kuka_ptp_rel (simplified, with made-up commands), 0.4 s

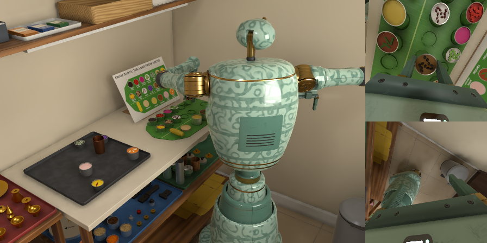R joints 36 87 -44 128 107 -95 70, 339 -389 92, 0 0 -100, 0 -100 0, 110. L joints 82 30 -77 74 122 -128 53, 544 228 96, -18 13 -98, 56 83 0, 49. Torso joints 304. Base. Camera -1391 404 994, 88 -6 -47, -8 -100 -3

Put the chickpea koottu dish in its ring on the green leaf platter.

R: PTP_REL {A1 -0.02, A2 0.00, A3 -0.01, A4 -0.07, A5 0.00, A6 0.04, A7 -0.08}
L: PTP_REL {A1 -0.96, A2 -1.37, A3 0.12, A4 -1.73, A5 -1.63, A6 1.38, A7 -0.40}
L: GRIP(39.1)
